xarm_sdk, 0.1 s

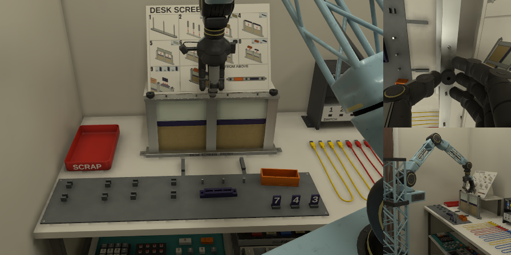R 830 -107 250, 10 -4 -99, 90 -43 11, 22, tips 0 -21 175, 30 15 176, 0 24 178, -30 16 177. Base. Camera -116 449 761, 76 -39 -52, -46 -89 -1
arm.set_servo_cartesian([830.1, -107.3, 250.3, 173.7, -0.2, 64.5])
arm.set_gripper_position(125)
arm.move_thumb(0.0, -21.2, 175.2)
arm.move_index(30.3, 15.4, 176.2)
arm.move_middle(0.0, 24.5, 178.4)
arm.move_ring(-30.3, 15.7, 176.5)
base.move(0.0, 0.0, 0.0)

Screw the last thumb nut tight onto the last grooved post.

arm.set_servo_cartesian([830.4, -107.3, 246.6, 173.7, -0.3, 64.5])
arm.set_gripper_position(44)
arm.move_thumb(0.0, -15.8, 173.9)
arm.move_index(30.3, 15.9, 176.1)
arm.move_middle(0.0, 13.4, 175.1)
arm.move_ring(-30.3, 16.1, 175.8)
